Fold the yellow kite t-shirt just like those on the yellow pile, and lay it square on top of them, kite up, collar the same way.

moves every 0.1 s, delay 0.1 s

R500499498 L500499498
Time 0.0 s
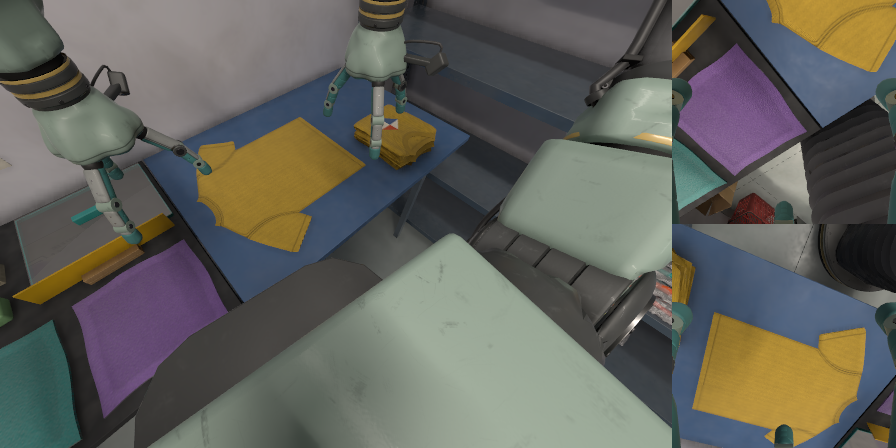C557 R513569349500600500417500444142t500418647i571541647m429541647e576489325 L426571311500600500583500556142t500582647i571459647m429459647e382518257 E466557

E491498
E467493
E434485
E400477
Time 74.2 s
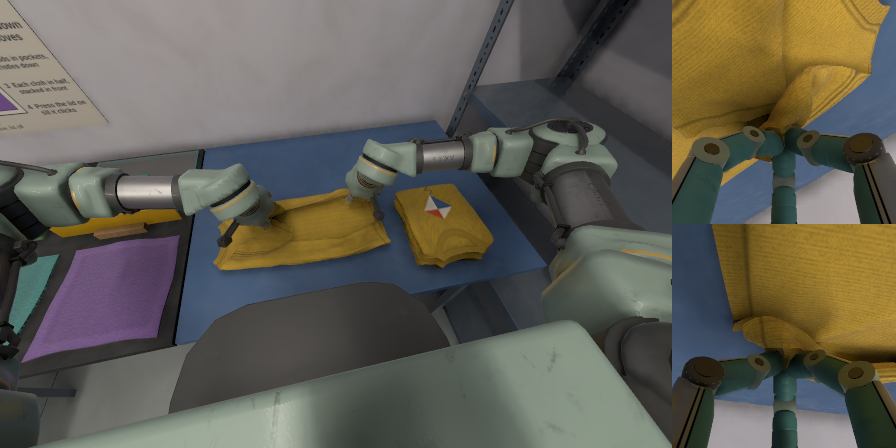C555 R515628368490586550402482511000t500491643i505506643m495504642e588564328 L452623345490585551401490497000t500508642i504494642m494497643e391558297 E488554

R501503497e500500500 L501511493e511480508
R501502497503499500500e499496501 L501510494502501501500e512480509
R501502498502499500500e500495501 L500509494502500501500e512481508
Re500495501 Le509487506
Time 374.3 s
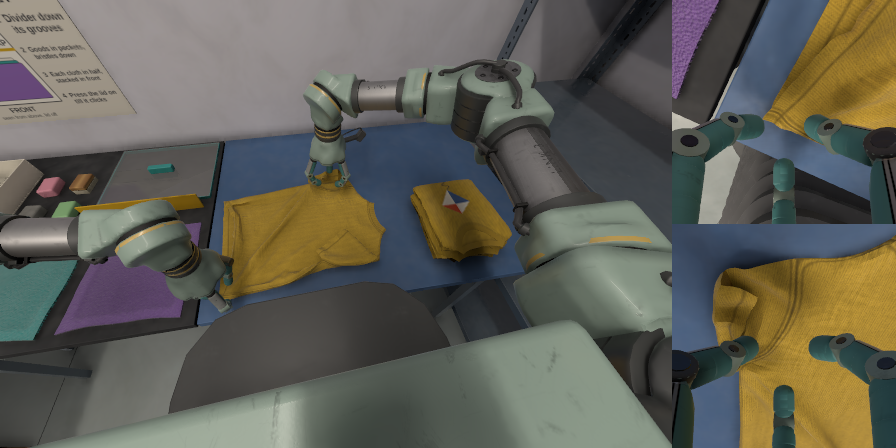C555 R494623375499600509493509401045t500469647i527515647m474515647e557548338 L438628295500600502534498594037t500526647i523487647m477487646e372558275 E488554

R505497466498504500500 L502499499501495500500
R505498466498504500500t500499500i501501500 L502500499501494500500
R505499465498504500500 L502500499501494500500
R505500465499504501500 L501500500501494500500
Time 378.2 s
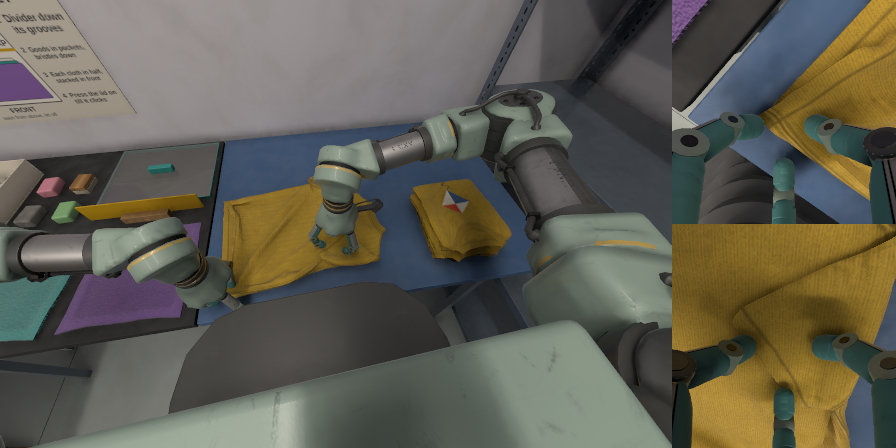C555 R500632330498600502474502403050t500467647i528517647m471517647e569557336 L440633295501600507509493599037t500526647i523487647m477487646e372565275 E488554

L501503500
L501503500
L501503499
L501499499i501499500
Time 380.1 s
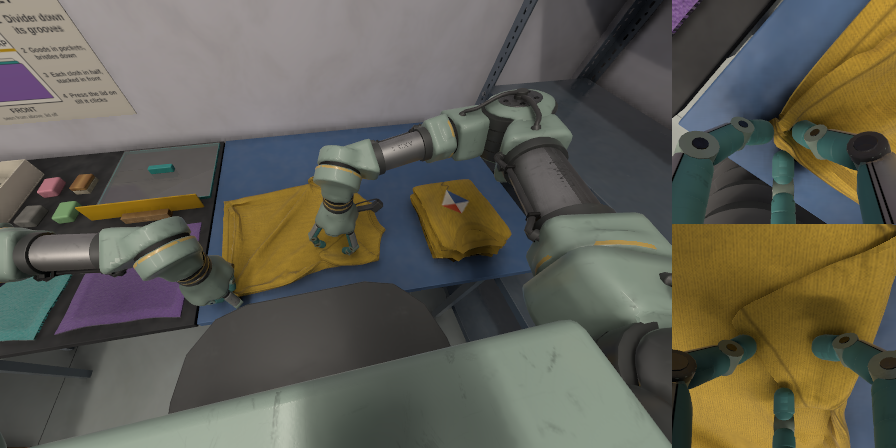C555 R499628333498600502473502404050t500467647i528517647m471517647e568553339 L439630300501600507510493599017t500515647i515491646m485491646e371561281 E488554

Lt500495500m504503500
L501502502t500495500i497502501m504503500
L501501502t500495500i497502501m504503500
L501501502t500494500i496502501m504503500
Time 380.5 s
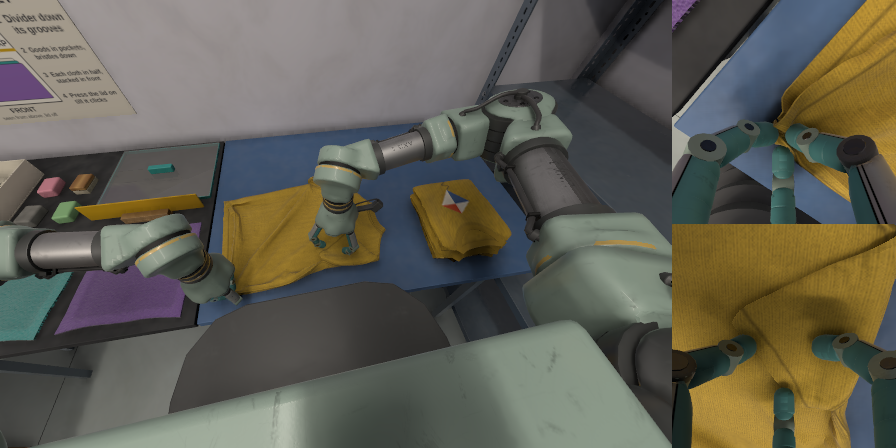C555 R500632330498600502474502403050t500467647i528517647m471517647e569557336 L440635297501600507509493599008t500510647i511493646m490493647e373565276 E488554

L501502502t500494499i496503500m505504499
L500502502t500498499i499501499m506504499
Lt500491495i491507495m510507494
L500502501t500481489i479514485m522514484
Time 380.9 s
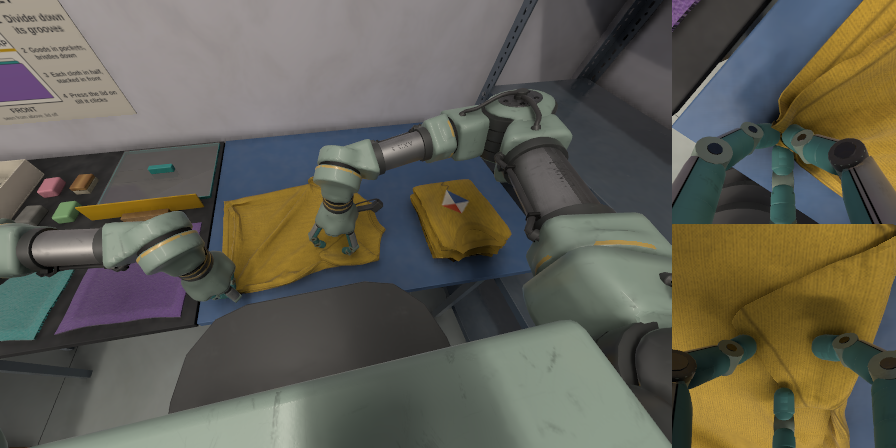C555 R499628333498600502473502404050t500467647i528517647m471517647e568553339 L440630302501600507510493599004t500507648i510493648m491494648e372560281 E488554

Lt500473482i469519474m531519473
Lt500471480i468520472m533520470
Lm532520471
hold
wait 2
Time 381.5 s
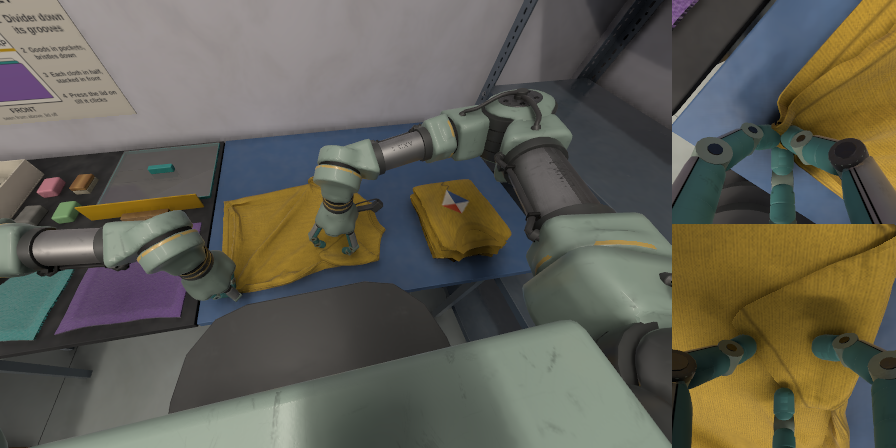C555 R500632330498600502474502403050t500467647i528517647m471517647e569557336 L440635299501600507509493599002t500506647i508493647m492494647e373565276 E488554

R500500499
R500501499
R500502499
R501502500
R501502500
R501502500
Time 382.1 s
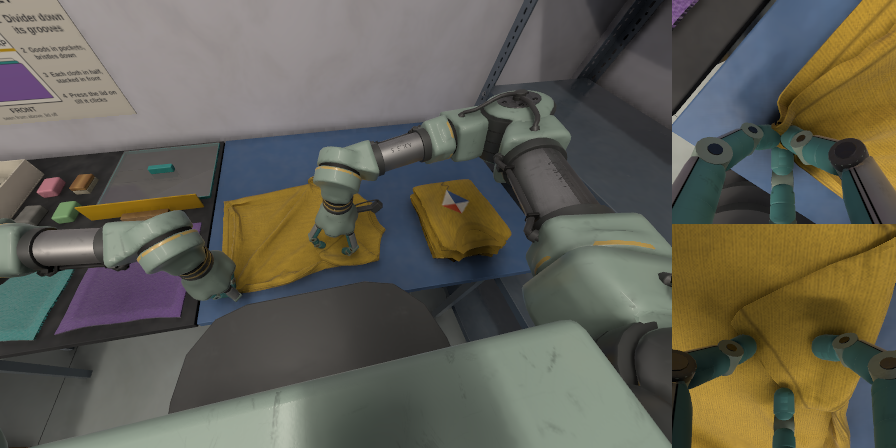C555 R500633330498600502474502403050t500467647i528517647m471517647e569558336 L440635299501600507509493599002t500506647i508493647m492494647e373565276 E488554

R500502499
R500502499
R500502499
R501502500
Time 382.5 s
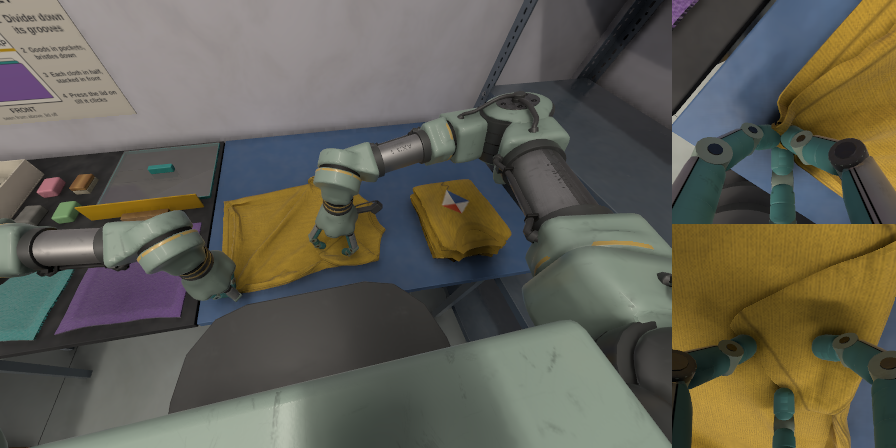C555 R500634330498600502474502403050t500467647i528517647m471517647e569558336 L440635299501600507509493599002t500506647i508493647m492494647e373565276 E488554

R501503500
R500499499i501500500 L500499499
hold
R500498499t500499500
hold
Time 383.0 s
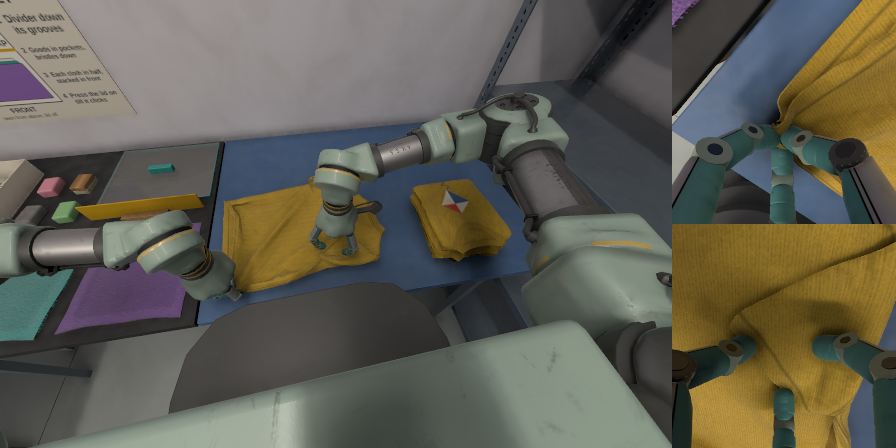C555 R499630333498600502473502404050t500467647i528517646m471517647e568554339 L440630303501600507510493599002t500506647i508493647m492494647e372561281 E488554

L501499499
hold
R501499499t500502499i499499500m502499499
R502499499t500507498i492495498m509495497
R502499498t500514496i484491494m517490493
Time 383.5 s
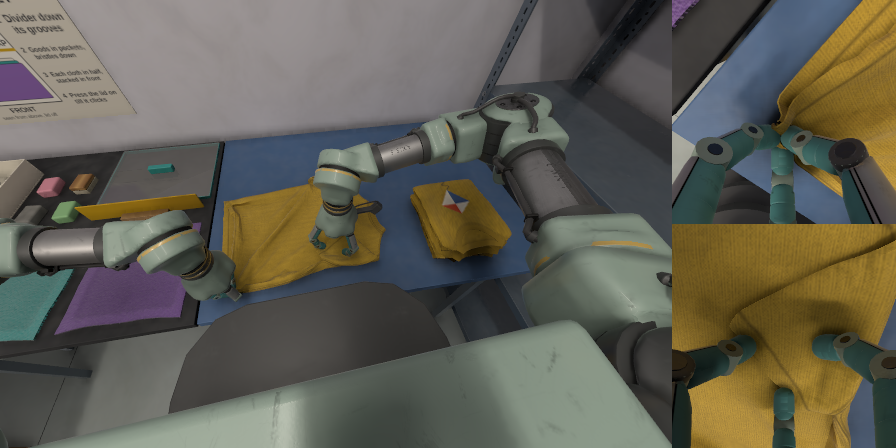C555 R500634330498600502474502403049t500468646i528516646m472516646e569558336 L441635298501600507509493599002t500506647i508493647m492494647e373565276 E488554

R503499498t500521492i475485487m526485487
R503499497t500521491i475485486m525485486
R503499497t500513495i485492493m514492493
R503499497t500502502i495499501m505499501
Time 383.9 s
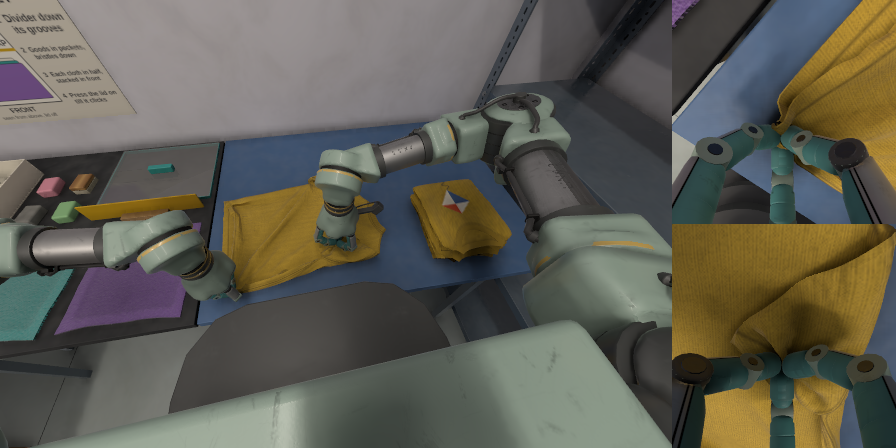C555 R500634330498600502474502403002t500489639i508503637m493501637e569558336 L441635298501600507509493599002t500506647i508493647m492494647e373565276 E488554

R503499497t500499503i499502503m501502503
R503499497t500498501i500502502m500502502
R503499497t500495502i504504503m496504503
R503499497t500494503i507505505m492506505
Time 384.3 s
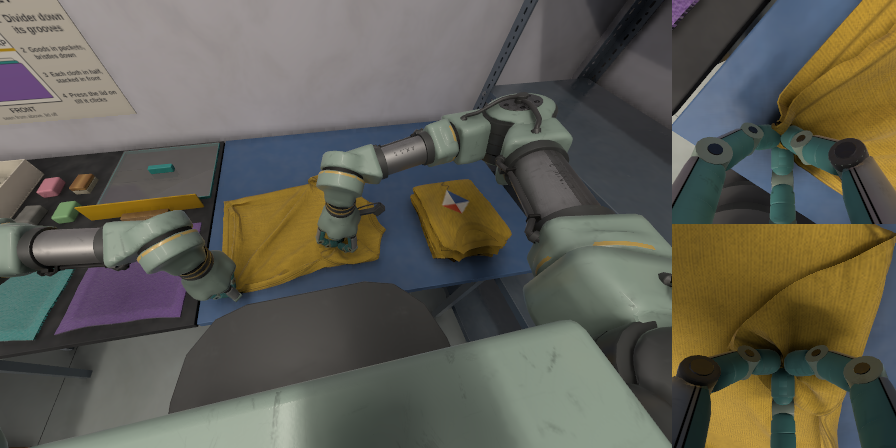C555 R501634329498600502474502403005t500488642i509505641m493503641e570559336 L441635298501600507509493599002t500506647i508493647m492494647e373565276 E488554

Rt500494503i509505505m490506505
R502499497t500498502i505503503m494504503
R503499497t500499502
R503499497t500501500i499500500m501500500
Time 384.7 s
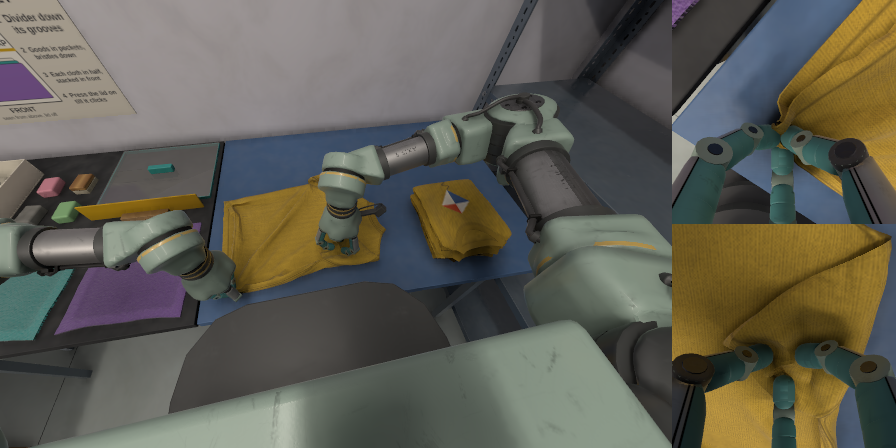C555 R502634328498600502474502403021t500482646i516509646m484509646e571559336 L441635298501600507509493599002t500506647i508493647m492494647e373565276 E488554

R503499497t500508497i490494496m510494496
R502499497t500514493i482490490m518490490
Rt500514493i482489489m518489489
Rt500508496i490494494m510494494
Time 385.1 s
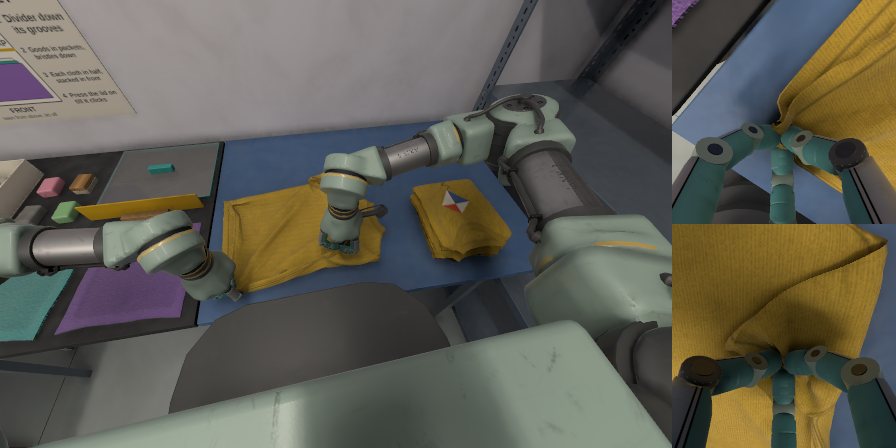C555 R502634328498600502474502403004t500489643i508505643m492505642e571559336 L441635298501600507509493599002t500506647i508493647m492494647e373565276 E488554

Rt500504499i493497497m506497497
Rt500502500i496498499m504498499
Rt500501500i497499499m502499499
Rt500500501i500501501m500501501
Rt500499501i501501501m499501501
Rt500498501i502502502m498502502
hold
Rt500499501i502501501m498501501
Rt500499501m498501501
R501499499i502501501
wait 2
R501500499
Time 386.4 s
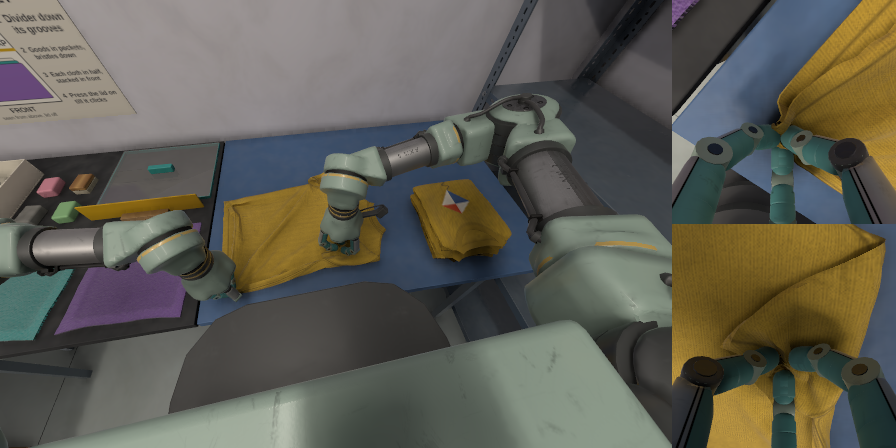C555 R503634327498600502474502403010t500487646i511507646m489506645e571559336 L441635298501600507509493599002t500506647i508493647m492494647e373565276 E488554

hold
R501501499m499501501
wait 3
R500501499500501499500t500501499i498499499m502499499
R500502499t500509496i489493494m512493494
Rt500517490i479488485m522487484
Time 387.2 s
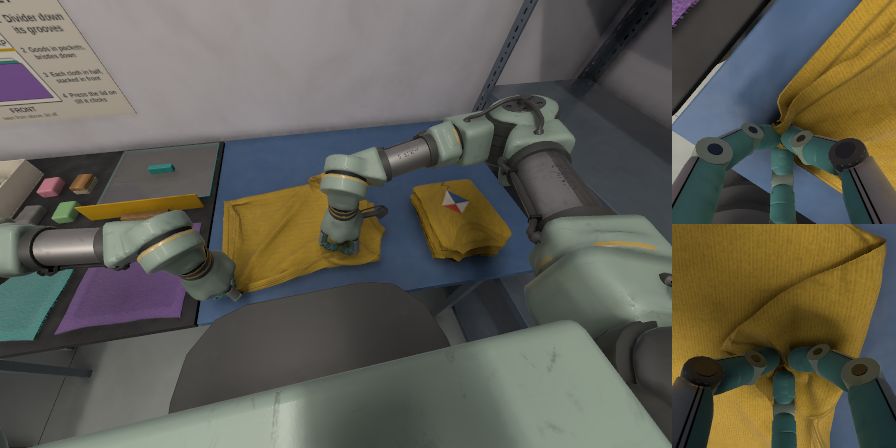C555 R503635327498600502474502404008t500488645i510506645m489506645e571559336 L441635298501600507509493599002t500506647i508493647m492494647e373565276 E488554

R500501500500500500500t500522486i474485478m526485478
hold
hold
Rm525485479
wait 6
R501498499 L500498500
R501496500 L500496500
R500494500499500500500 L500494501499500500500
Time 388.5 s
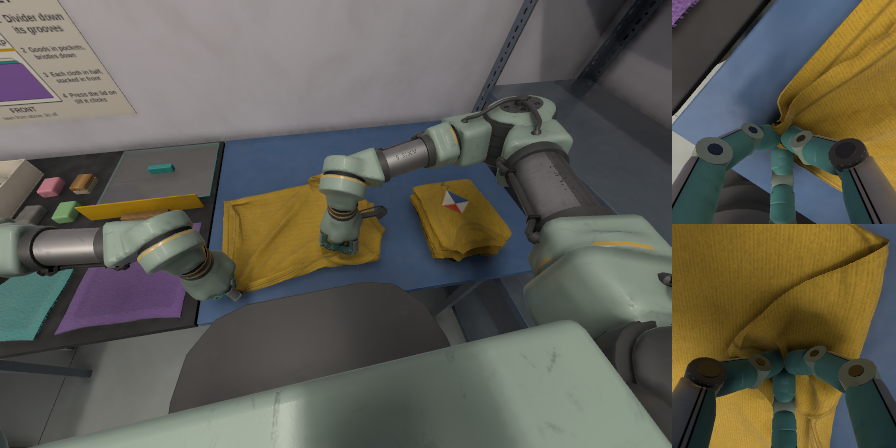C555 R502635328498600502474502404002t500491644i508505643m493505644e571559336 L441634299501600507509493599002t500506647i508493647m492494647e373565276 E488554

R500492501 L500492501
R500490501499500499500i475485479 L500491501
R500490501 L499491500499500501500
R500490500499499499500 L499491501499500501500
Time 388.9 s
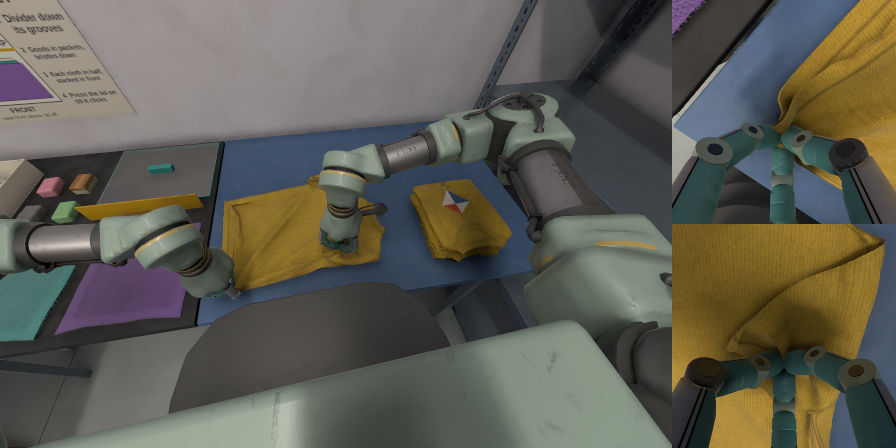C555 R502634328498600501473501404002t500491644i508505643m493504644e571558336 L440633299501600506509494599002t500506647i508493647m492494647e373564276 E488554

R500491500 L499491501498500501500
R500491501 L500492501
R500492501 L500493500
hold
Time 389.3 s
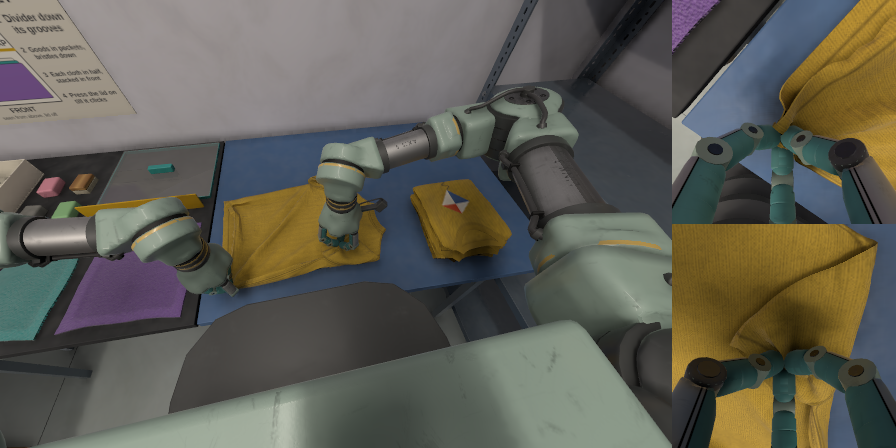C555 R502631328500600500474500403002t500491644i508505643m493504644e570556336 L440630299500600504509496600002t500506647i508493647m492494647e373562277 E488554

hold
hold
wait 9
R501497499 L500497500
R501495500 L500495501
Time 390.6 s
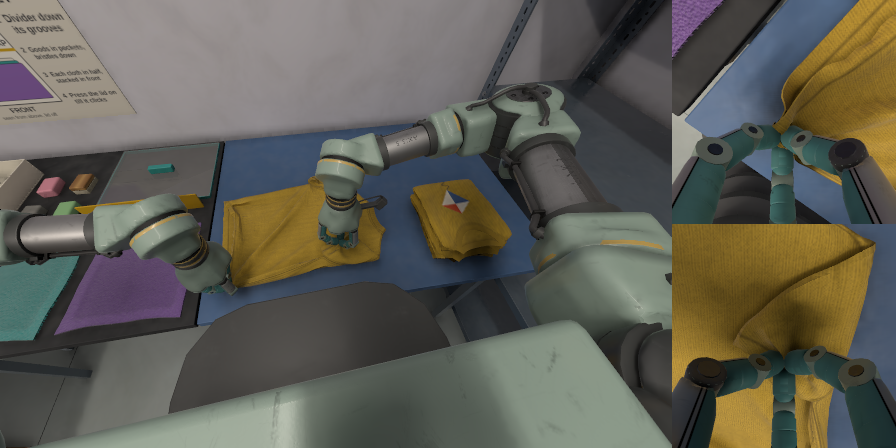C555 R502629329500600500474500403002t500491644i508505644m493504644e570555336 L440629299500600504509496600002t500506647i508493647m492494647e373561277 E488554

R501493501 L500492503500499500500
R500492501 L500491503
R500491502 L500490504500498500500
R500491502 L499490504499498500500
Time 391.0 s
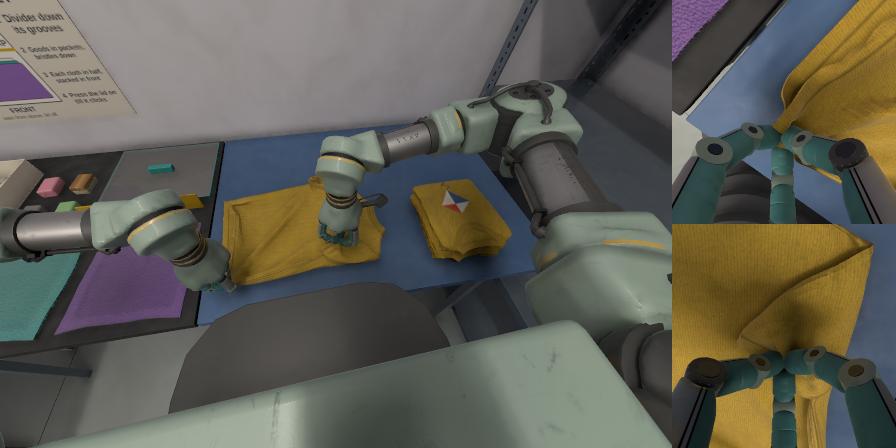C555 R502628329500600500474500403002t500491644i508505644m493504644e570554336 L439628300500600504508496600002t500506647i508493647m492494647e373560277 E488554

R500490503499500499500 L499490505499498500500
R500490504 L499490506499498500500
R500490504 L499490506500498500500
R500490504500500500500 L499490507500497500500
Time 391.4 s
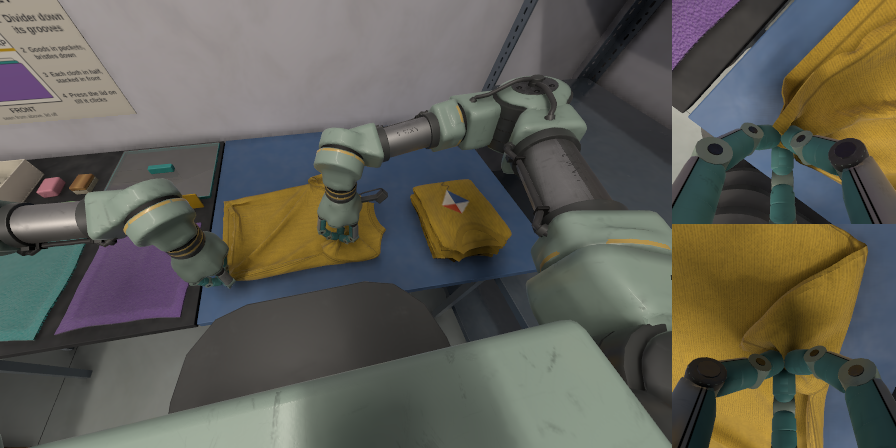C555 R502626330500600500474500403002t500491644i508505644m493504644e570552336 L439625302500600503506497600002t500506647i508493647m492494647e373558278 E488554

R499490505 L498490508
R499490507 L498491509500497500500
R499491509 L498492511
R498492510 L498493512500497500500
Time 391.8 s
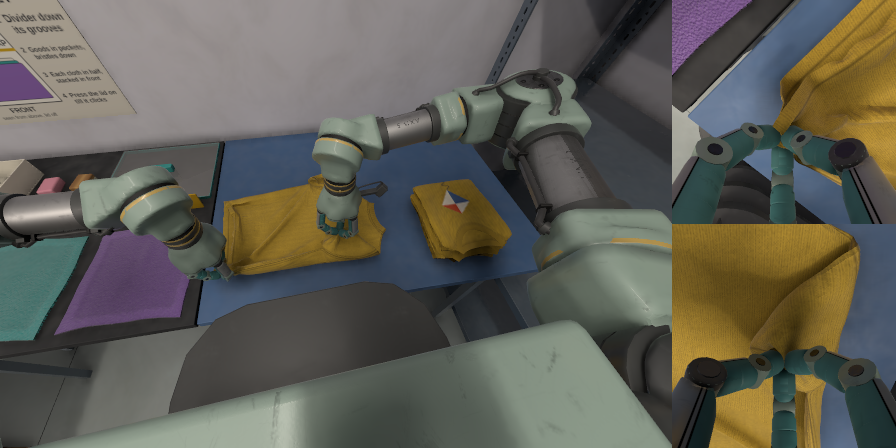C555 R502622332500600500474500403002t500491644i508504644m493504644e570550336 L438622305500600503503497600002t500506647i508493647m492494647e373557278 E488554

R498493510 L498494513
R498495511 L498495513499497500500
R498496511 L497497514499497500500
R498498511 L497498514500497500500
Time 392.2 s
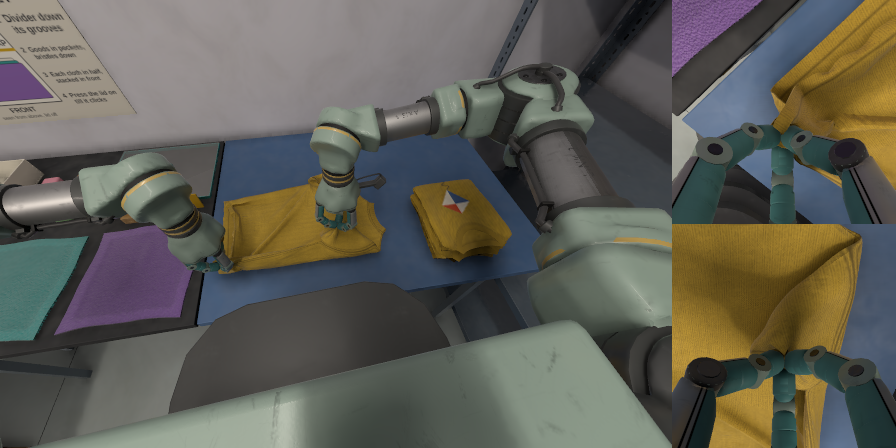C555 R501621335500600500474500403002t500491644i508504644m493504644e570549336 L438621308501600503501497600002t500506647i508493647m492494647e374555279 E488554

R498500511 L497500514500497500500
R498501511 L498501514500497500500
R498503511 L498503514
R498505510 L498504513500497501500
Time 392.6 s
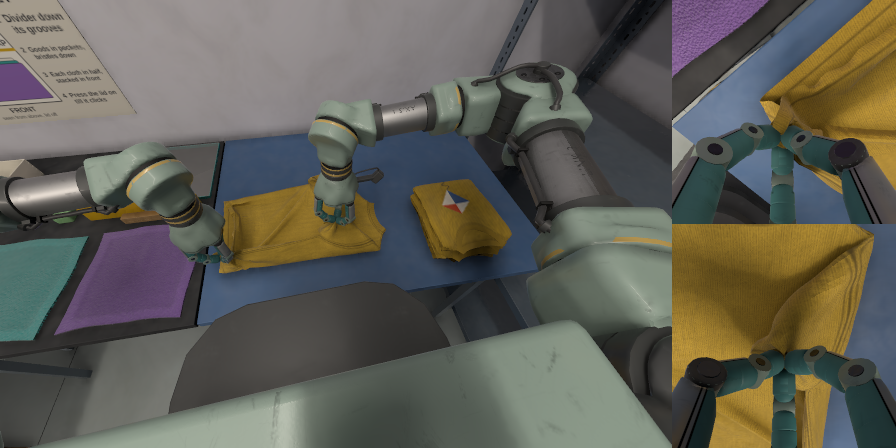C555 R500620339500600500474500403002t500491644i508504644m493504644e569549336 L436621313501600502497498600002t500506647i508493647m492494647e374555280 E488554

R499507509 L497505512500497501500
R499507509 L497506511500497500500
R499508508 L498507511500497500500
R499508507 L498508510
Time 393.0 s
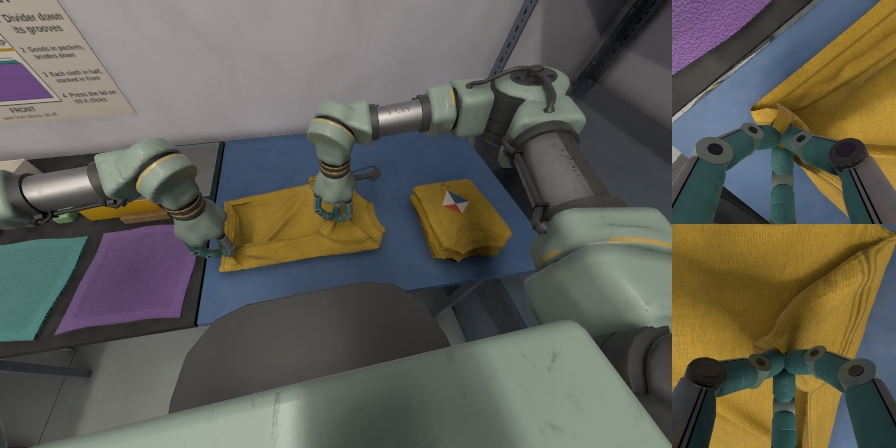C555 R499623343500600500474500403002t500491644i508504644m493504644e568550336 L435623318500600501494499600002t500506647i508493647m492494647e376556281 E488554

R499509505 L499508509500498500500
R500508504 L499509507500498500500
R500508504 L500509506499497500500
R500508503 L500509505
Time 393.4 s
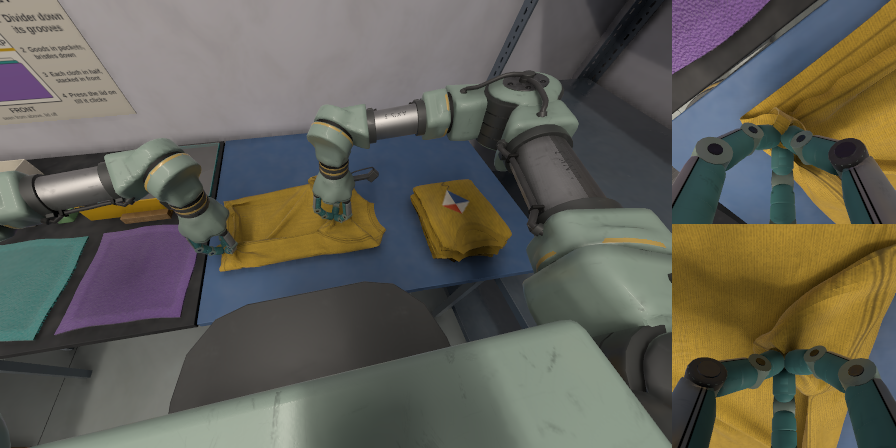C555 R499626345500600500474500403002t500491644i508504644m493504644e567552337 L435626321500600501491499600002t500506647i508493647m492494647e376558282 E488554

R500508502 L500508504500497500500
R500508502 L499508504
R500507502 L500508503500498500500
R500506502 L500507502
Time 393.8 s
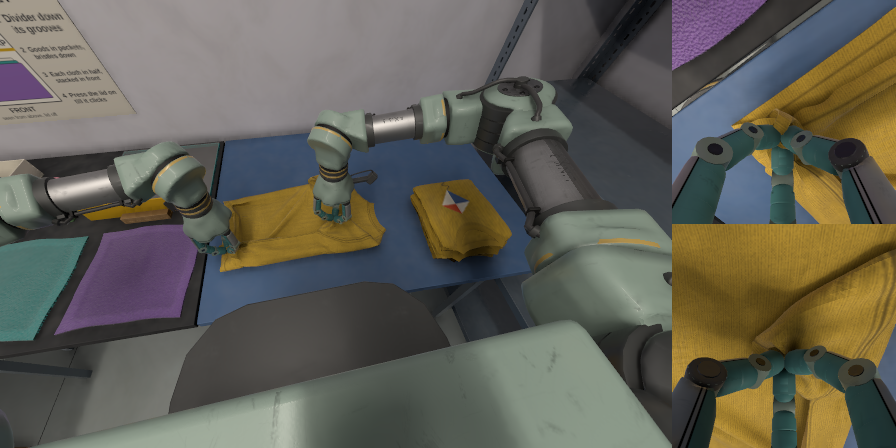C555 R499629346500600500474500403002t500491644i508504644m493504644e566554337 L434629323500600500489500599002t500506647i508493647m492494647e377560282 E488554

R500506501 L500507502500498500500
R500505501 L500506502
hold
hold
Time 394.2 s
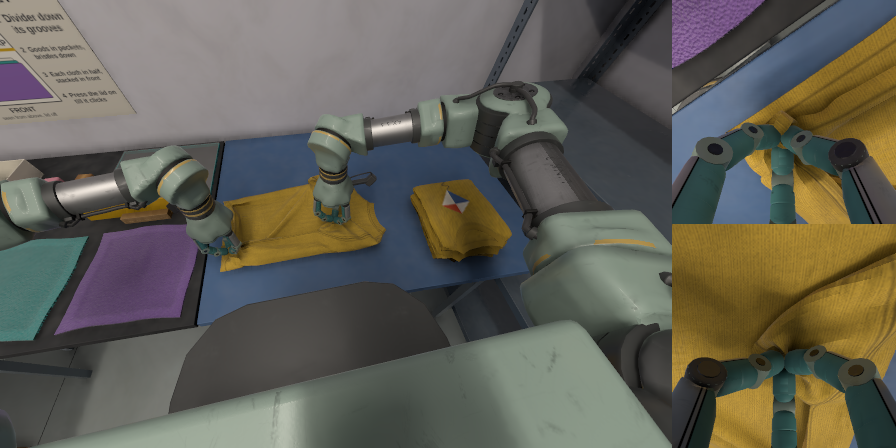C555 R498631347500600500474500403002t500491644i508504643m493504644e566555337 L434631324500600500487500599002t500506647i508493647m492494647e378562283 E488554

R501500499
hold
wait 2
R501500499 L501500499
R501502499 L501501498
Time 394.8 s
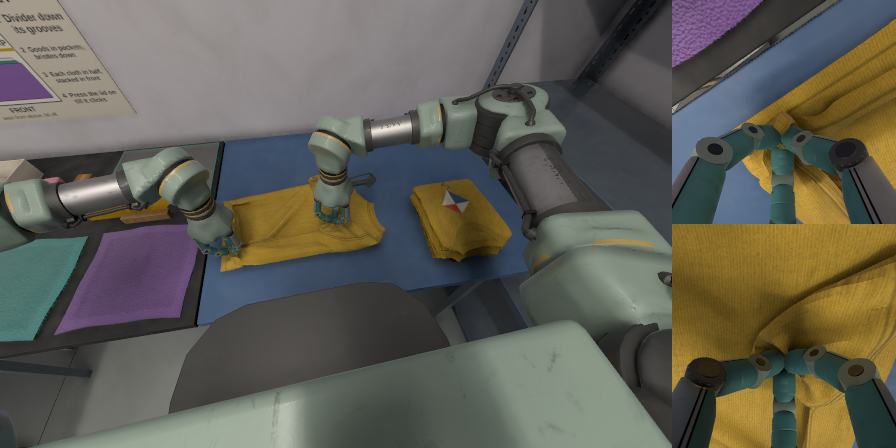C555 R498632347500600500474500403002t500491644i508504643m493504644e566556337 L434632324500600500486500599002t500506647i508493647m492494647e378562283 E488554

R501503500 L501502498
R500503500i475486480 L501502498t500473481i469520473
R500502500t500514492i481489487m519489486 Lt500480487i476516481m525516480
R499501501t500501499i496498497m504498497 L500500500t500494495i489508493m511508492
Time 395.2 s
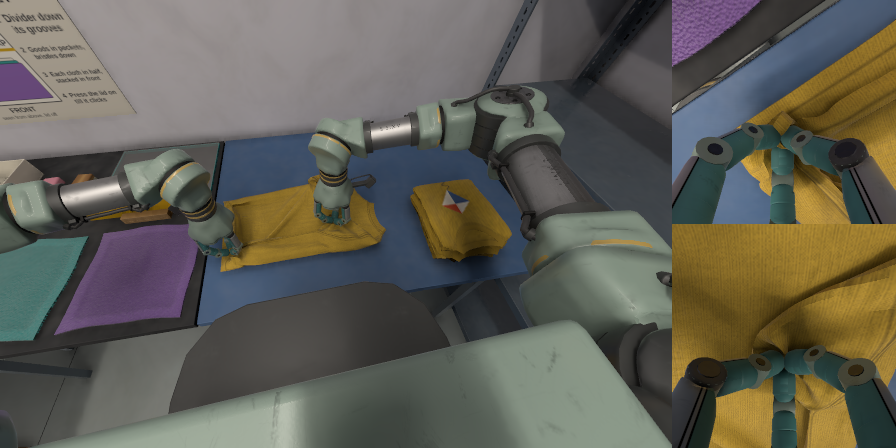C555 R498633347500600500474500403002t500491644i508504643m493504644e566556337 L434633324500600500486500599002t500506647i508493647m492494647e378563283 E488554

R498499501t500491502i507504502m493504502 Lt500508499i503500499m496499499
R498499501t500490503i508506503m491505503 L500499501t500505499i501501500m499500499
R498498501t500488503i511507504m488507503 Lt500510500i508496501m493496500
R498498502t500494501i507504502m493504502 L500498501t500506500i506497500m495497500
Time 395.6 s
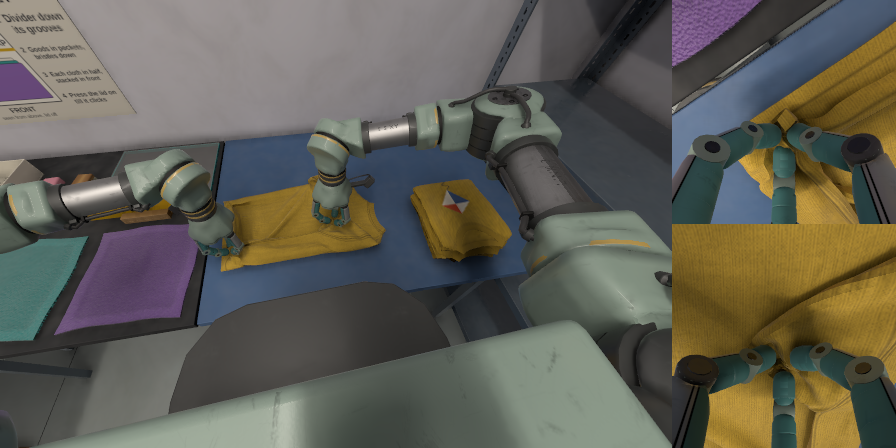C555 R498633348500600500474500403014t500484646i513507645m488507645e565557337 L434633324500600500486500599007t500512646i510494646m490494646e378563283 E488554

R498498502t500495500i505503500m495503500 L500498501t500507500i507496500m493496500
R498498502 L501498502t500503500i504498500m496498500
R498498502t500496500i504502500m496502500 Lt500504500i504497500m495497500
Rt500496500 L501498501t500504500i504498500m496497500
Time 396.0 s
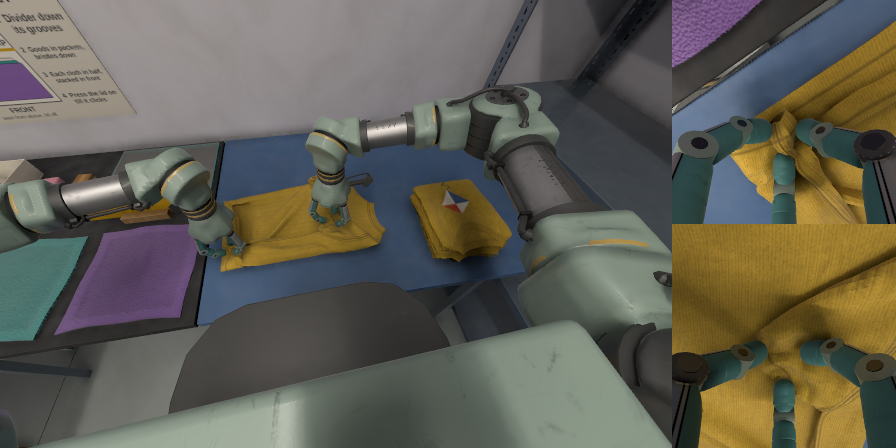C555 R497633349500600500474500403031t500476647i520512646m480512646e564557337 L434633325500600500486500599023t500520646i517490646m483490646e378563283 E488554

R498499501t500495500i504503500m496502500 L500498501t500505500i504498500m496497500
R498498501i503502500m497502500 L500498501t500504500i504498500m496498500
R498496501t500497500i503502500m497502500 L500496502t500503500
R499493501 L499493502
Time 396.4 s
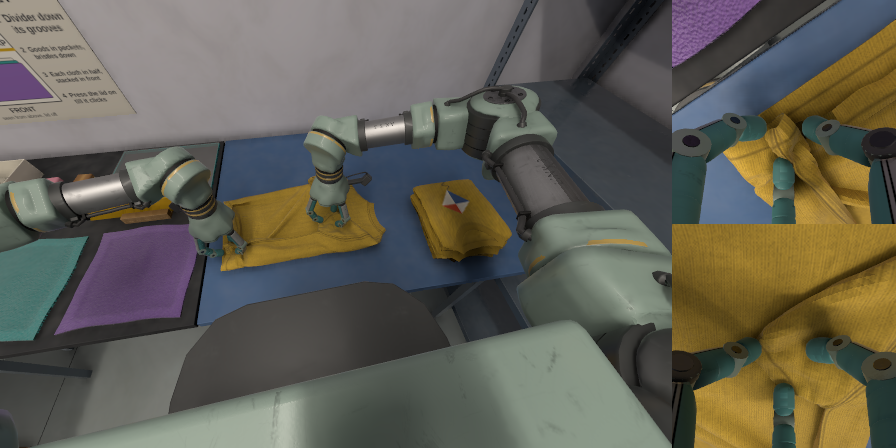C555 R496633349500600500474500403040t500472647i524514647m476514647e563556337 L434633326500600500486500599033t500525646i521488646m479488646e378563283 E488554

R500489502 L499490503
R501487502 L498488503
R501485502 L498487504
R500485502 L498486504
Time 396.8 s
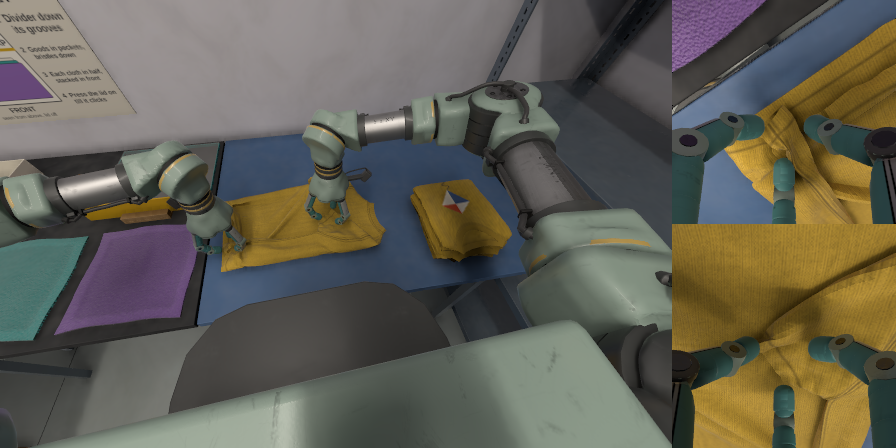C555 R496630350500600500474500403044t500470647i526515647m474515647e563555337 L433630327500600500486500599036t500526646i522487646m477487646e378561283 E488554

R500486501 L498487503
R500488501 L499489503
L499492502
R501495500
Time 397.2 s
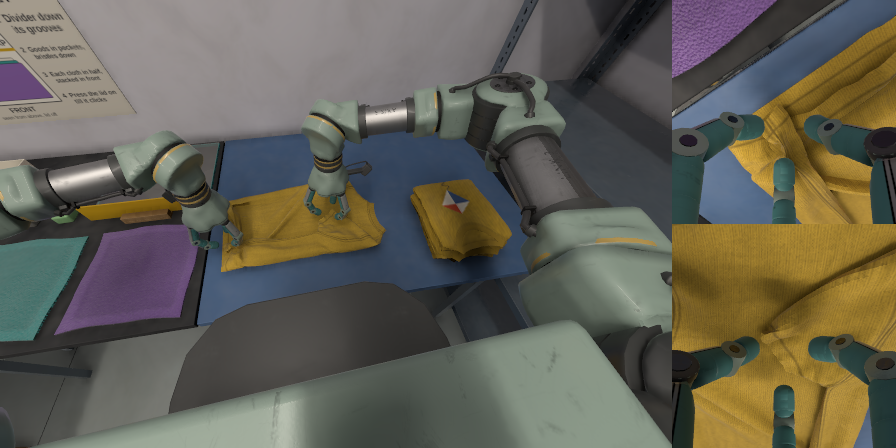C555 R496626351500600500474500403044t500470647i526515647m474515647e563552337 L432627328500600500486500599036t500526646i523487646m477487646e378559284 E488554

hold
hold
hold
R500497502500499500500 L500498502499502500500i501499500
R500496506 L499497505499503500500
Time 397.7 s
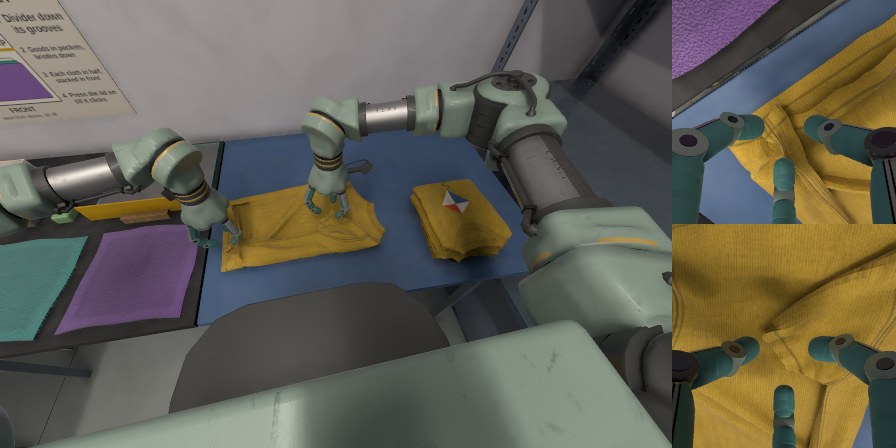C555 R496626351500600500474500403044t500470647i526515647m474515647e563552337 L432626328500600500486500599036t500526646i523487646m477487646e378558284 E488554

R499495509501497500500 L498495509499505500500
R499494511501497500500 L497495511500506500500
R499493513501496500500 L497494513500507500500
R499493515501496500500 L497494514500507499500
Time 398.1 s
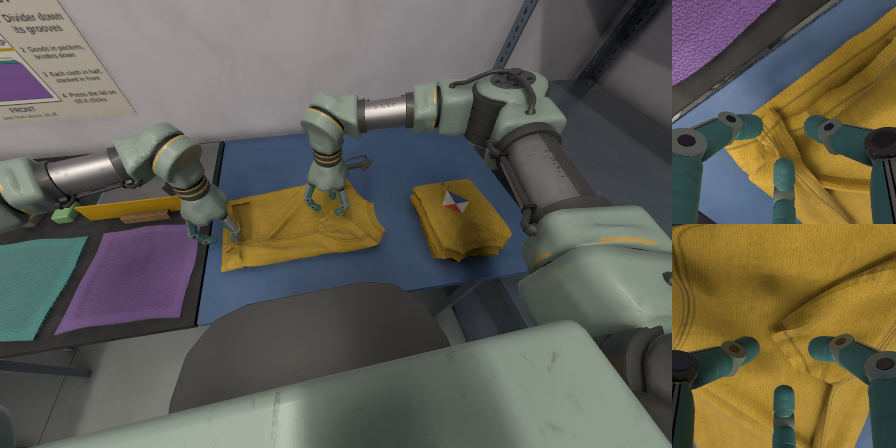C555 R495625353500600500476500403044t500470647i526515647m474515647e562551337 L432626330501600499490501599037t500526646i523486646m477487646e379557285 E488554

R499493516502495500500 L497493515500508499500
R499493517502495500500 L497494516500508499500
R499493518502494500500 L496494517499509500500
R499493519502494500500 L496495518499510500500
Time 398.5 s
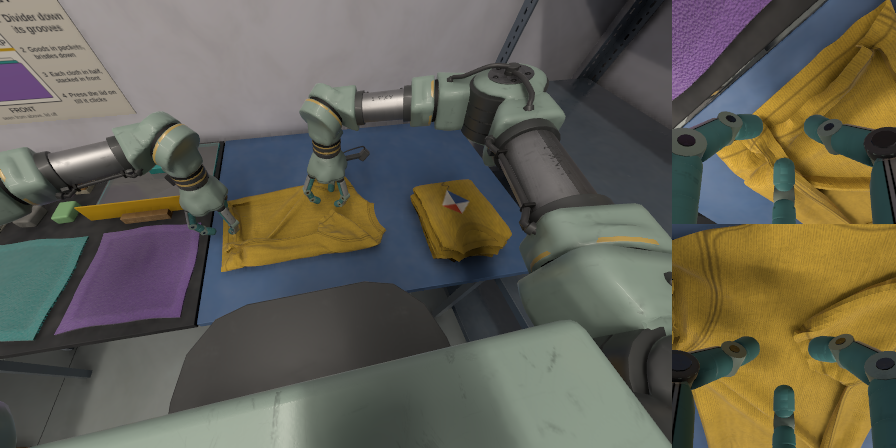C555 R495623359500600502481502402044t500470647i526515647m474515647e560549337 L430624336501600499499501600037t500526646i523486646m477487646e381556286 E488554

R499493519502494500500 L496495519499510500500
R499494520502494500500 L496495519500510499500
R499495520502494500500 L496496519500510499500
R498496521502494500500 L496497520500510499500
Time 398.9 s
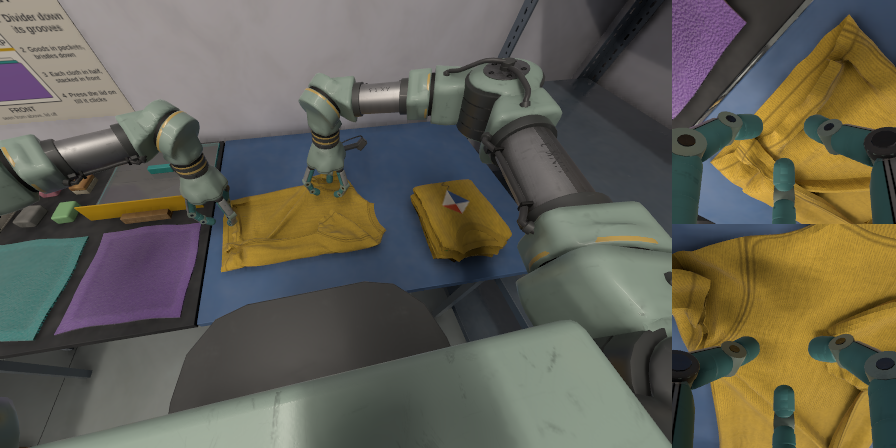C555 R494621366500600503488503401044t500470647i526515647m474515647e558548337 L429623342502600497510502599037t500526646i523486646m477487646e383554289 E488554

R498497521502494500500 L497499520499511499500
R498498521502494500500 L497500520499511499500
R499499521502494500500 L497502520499511500500
R499501521502493500500 L497502519500510500500
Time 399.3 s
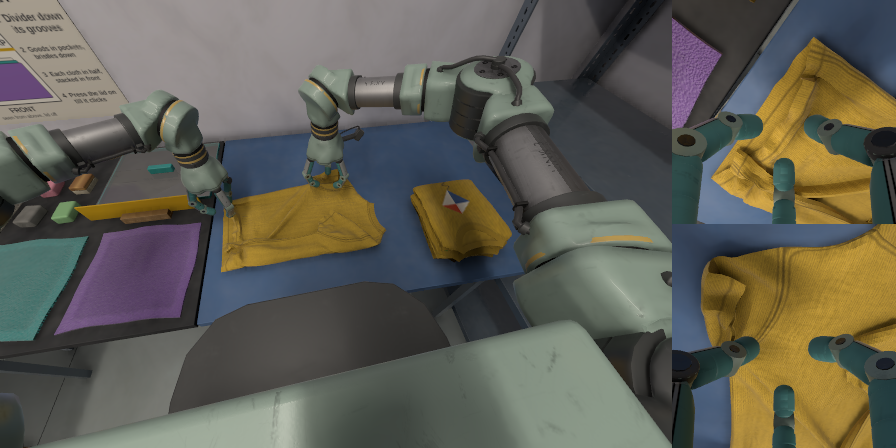C555 R494620372500600505494505400044t500470647i526515647m474515647e555547337 L428622348503600497520503598037t500526646i523486646m477487646e387553293 E488554

R499502520502493500500 L497503519500510500500
R499503520502494501500 L497504518500510499500
R498503518502494501500 L498505518500510499500
R498503518502495500500 L498505517500509499500
